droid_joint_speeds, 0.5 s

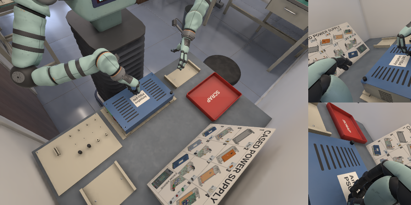R joints 22 47 -46 130 44 -80 61, 367 -120 95, 6 4 -100, 87 50 7, 6, tips 11 27 104, 19 46 105, 3 45 105. L joints 72 74 -102 125 -1 -12 117, 378 123 152, -12 -49 -86, -84 52 -18, 81, tips 13 31 88, 18 -110 90, 3 -111 91. Torso joints 320. Base. Camera 699 -352 731, -31 37 -88, 65 75 8

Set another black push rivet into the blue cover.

[0.11, -0.75, -0.31, -0.15, -0.26, -0.63, 0.35, 1.00, 0.000, 0.000, 0.000, 0.000, 0.000, 0.000, 0.000, 0.000, 0.000, 0.00, 0.00, 0.00, 0.00, 0.00, 0.00, 0.00, 0.00, 0.000, 0.000, 0.000, 0.000, 0.000, 0.000, 0.000, 0.000, 0.000, 0.000, 0.000, 0.000, 0.000]
